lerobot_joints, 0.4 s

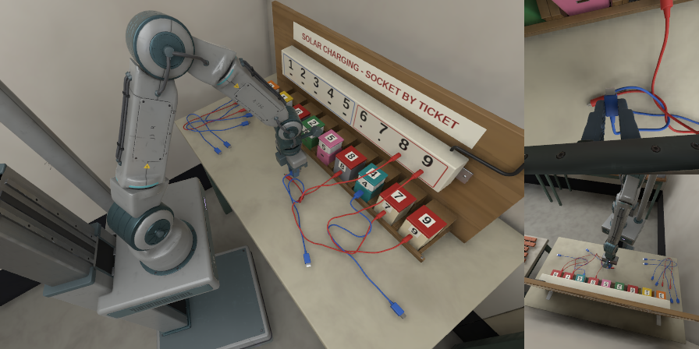R joints -39 29 -24 121 22 29 -12, 478 145 65, 8 2 -100, 20 -98 0, 16. Torso joints 494. Base. Camera 314 -368 784, 7 60 -80, 96 -25 -10
{"j1.pos": -39.2, "j2.pos": 29.2, "j3.pos": -23.7, "j4.pos": 120.8, "j5.pos": 22.3, "j6.pos": 29.2, "j7.pos": -12.3, "grip.pos": 14, "t1.pos": 493.9, "forward.pos": 0.0, "left.pos": 0.0, "turn_left.pos": 0.0}

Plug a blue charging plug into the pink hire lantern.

{"j1.pos": -34.6, "j2.pos": 38.0, "j3.pos": -19.8, "j4.pos": 104.8, "j5.pos": 21.4, "j6.pos": 35.5, "j7.pos": -16.7, "grip.pos": 0, "t1.pos": 493.9, "forward.pos": 0.0, "left.pos": 0.0, "turn_left.pos": 0.0}
